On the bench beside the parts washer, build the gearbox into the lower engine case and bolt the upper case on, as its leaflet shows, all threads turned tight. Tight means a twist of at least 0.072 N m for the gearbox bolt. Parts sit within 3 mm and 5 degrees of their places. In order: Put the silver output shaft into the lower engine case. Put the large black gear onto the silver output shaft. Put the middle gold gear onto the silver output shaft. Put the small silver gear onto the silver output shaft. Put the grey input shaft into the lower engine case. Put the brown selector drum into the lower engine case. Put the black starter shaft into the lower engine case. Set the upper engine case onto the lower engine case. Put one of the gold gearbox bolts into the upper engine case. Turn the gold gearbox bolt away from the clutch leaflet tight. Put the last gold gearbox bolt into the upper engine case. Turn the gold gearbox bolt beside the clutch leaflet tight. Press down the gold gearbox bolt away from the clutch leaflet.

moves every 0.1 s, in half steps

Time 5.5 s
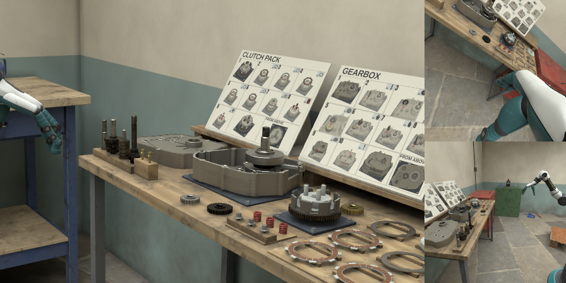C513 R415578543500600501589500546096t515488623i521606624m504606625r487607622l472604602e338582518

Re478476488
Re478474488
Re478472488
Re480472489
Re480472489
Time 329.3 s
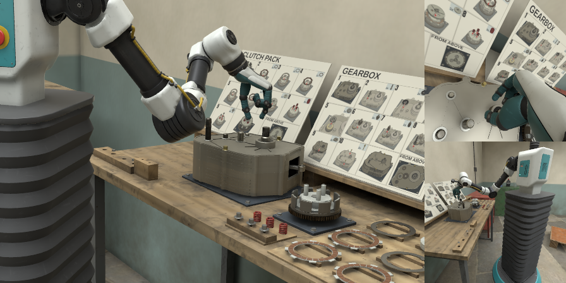C513 R533586683501600501598499519011t516528625i515566625m506544574r490540566l479539559e485574612

R415510420
R424516416500496502500
R433522417500488502500
R446532428498482501500
R462542447498478501500
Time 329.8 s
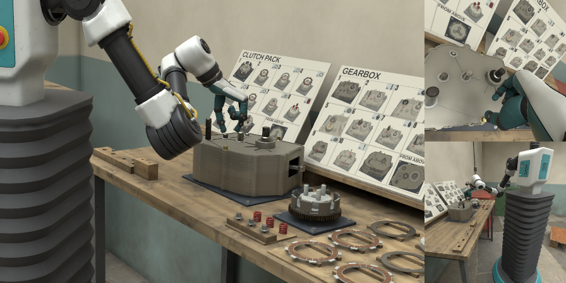C513 R517592664501600500597499526011t516529625i515566625m506544574r490540566l479539559e484577587

R476548471498480501500t499500499
R488548489500482502500
R496538501500488502500
R498522501
R497508503500498500500
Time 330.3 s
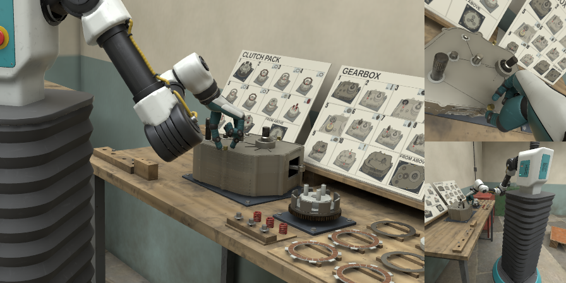C513 R515601661500600500593500536011t515529624i515566625m506544574r490540566l479539559e484574575

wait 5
R499500504
Ri499499500
hold
hold
R496498501t500504500i499497500
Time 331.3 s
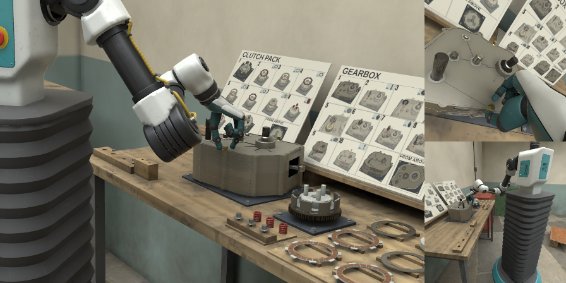C513 R515601661500600500593500536011t515529624i515565625m506544574r490540566l479539559e484575575

R494498499
Rt500504500
Rt500504500i499497499
Rt500504500i499497499
Rt500504500
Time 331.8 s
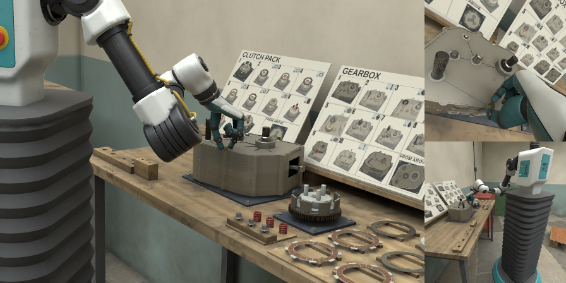C513 R515601661500600500593500536003t515534624i516561625m506544574r490540566l479539559e484574574

Rt500499500i499499500
hold
Ri499499500
Rt500504499i499500499r500500499
Rt501514496i500491496m500500498r500501498l500500498
Rt502524491i502482492m500500497r500500497l501500497
Rt504529487i504477489m500500497r500500497
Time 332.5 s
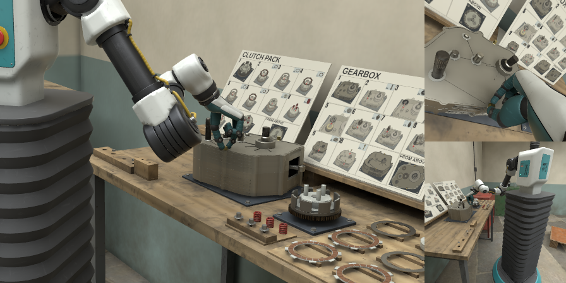C513 R515602661500600500593500536000t515538624i516557623m506544572r490540564l479539557e484574574

R500496502500502500500m500500497r500500497l501501497
R500496502500512500500m500500497r500500497
R499496504500522500500m500500497r500500497l500500498
R497498503500528500500m500500497r500500497l500500498
R498498501500528498500i502478490m500500497l500501498
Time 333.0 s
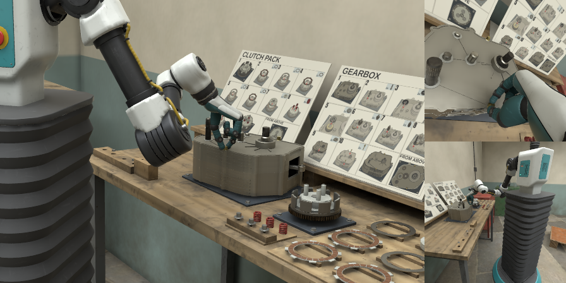C513 R515602661499600500598501522000t515538623i519556623m506544567r490540559l479540553e479579579

R500498502500518498500m500500497r500501497l500501498
R500496500498508500500
Rt506527487m500500497l500501499
Rt507527487m500501498r499501499l500501499
hold
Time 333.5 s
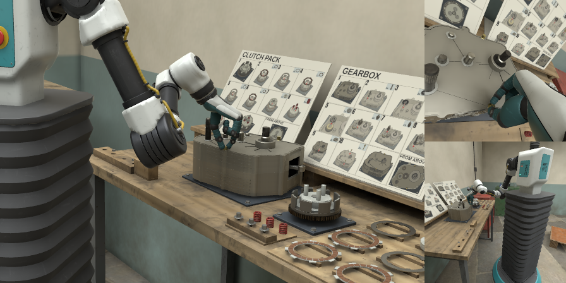C513 R515601661500600500599500516000t513537624i516556623m507545563r490541557l478542551e476581582

R498498500t514527487m500501499
hold
hold
Rt512527487
hold
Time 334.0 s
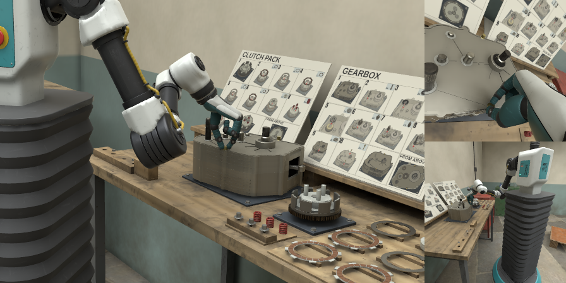C513 R515601661500600500599500517000t522540623i516556623m507545563r490542557l478542551e476581582

Ri504478489
Rt506514492
Rt503507496
Rt500505497
hold
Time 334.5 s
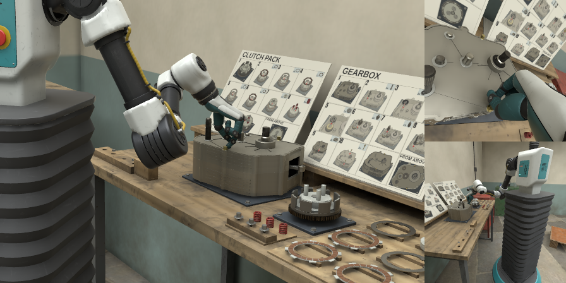C513 R516602661500600500599500516000t532561613i518551622m507545562r490542557l478542551e476581583

Rt497503498
Rt498503498
hold
R486496497
R476500490
R465506483
R468506473
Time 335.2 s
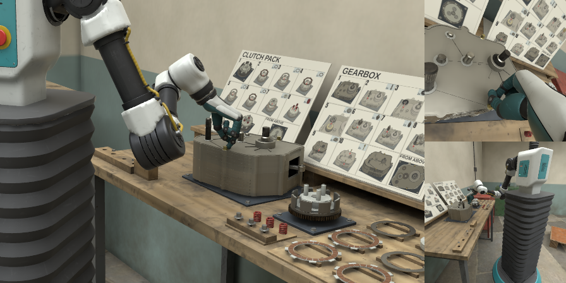C513 R515602660501600500599499516000t531563611i518557624m507545562r490542557l478542551e474582582

R498494500500500500500
hold
hold
hold
R490500498
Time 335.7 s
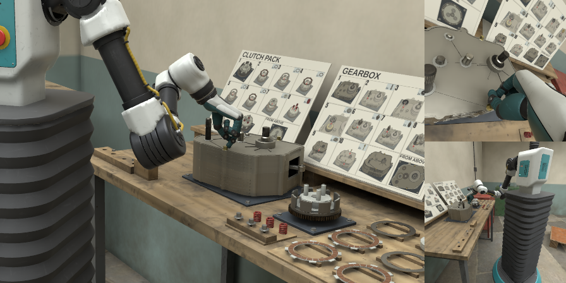C513 R515601661501600501599498516000t531562612i518554623m507545562r490542556l478542551e475581582

R488500497
R483504494
R479506486
R478506474
R496496499500500500500
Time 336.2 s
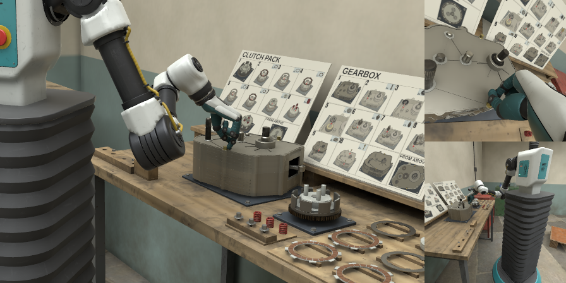C513 R515602659502600500599498516000t531563611i518557624m507545562r490542556l478542551e475581580

hold
Ri503480490
hold
hold
R497490495t494481509i500502500m500498508r500499507l501498506
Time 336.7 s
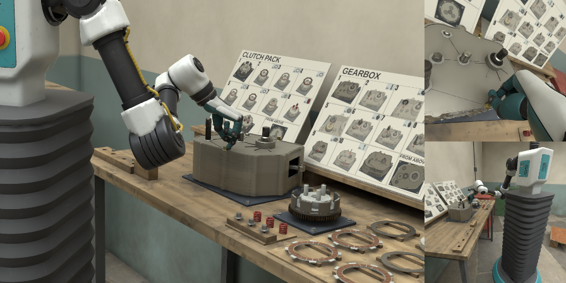C513 R516602659502600500599498515000t530562612i517553623m507545563r490541557l478541551e475581581

R501484482t487459513i498530503
R501468482500504500500t488462511i498535502m500499507
R501456496500508500500t491470506i499521501r500500502l500500502
R511456536500512500500t494482501i500501500m500500504r500500502l500500502
R519464571500512502500t497492500r500500502
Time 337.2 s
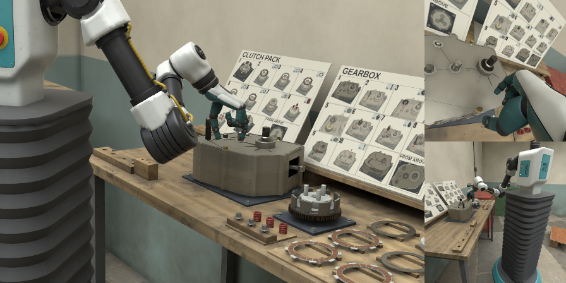C513 R517593660502600501600498510030t515517625i515580625m507543573r490540565l479539558e482578582

R521474596i500496500r500500502
R522478601498498501500l500500501
R521468596500486500500t500501500
R516454581500478500500
R503440538500472500500
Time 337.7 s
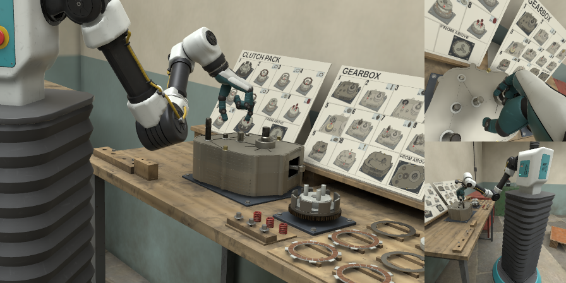C513 R523585683500600500598500518030t515516624i515578625m507543574r490540566l478539560e476580612

R487438493500468500500
R482466466502472500500
R483498463502480500500
R488510476
R492502492500496500500
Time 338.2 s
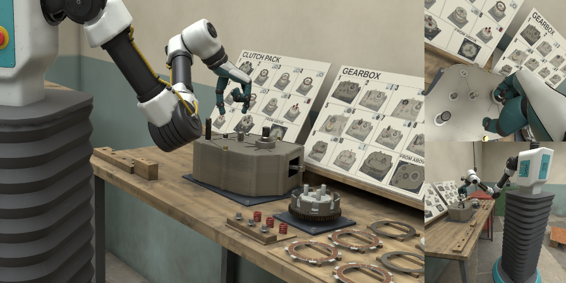C513 R520581677500600501594500535029t515516625i515578625m507543574r490540566l478539560e484577603

hold
R497498503
hold
hold
hold
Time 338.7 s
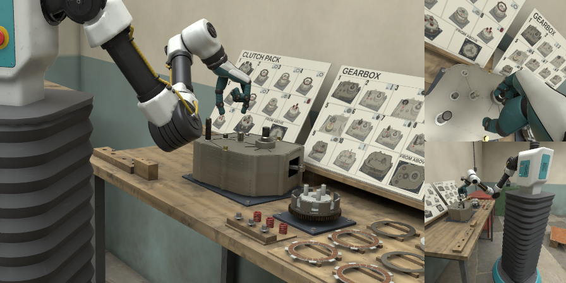C513 R520581677500600500594500535029t515516625i515578625m507543574r490540566l478539560e484577602

hold
hold
hold
hold
hold
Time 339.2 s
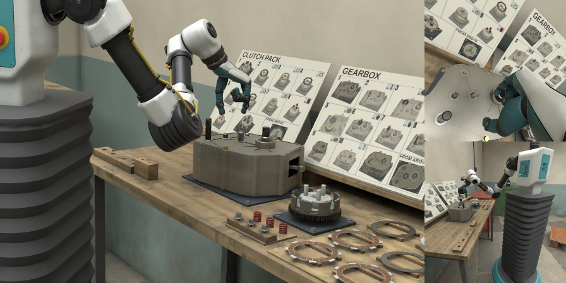C513 R520581677500600500594500535029t515516625i515578625m507543574r490540566l478539560e484577602

hold
hold
hold
hold
hold
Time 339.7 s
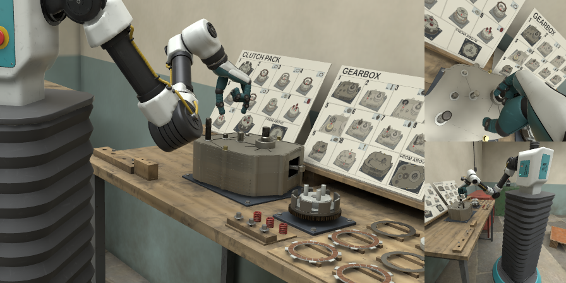C513 R520581677500600500594500535029t515516625i515578625m507543574r490540566l478539560e484577602

done
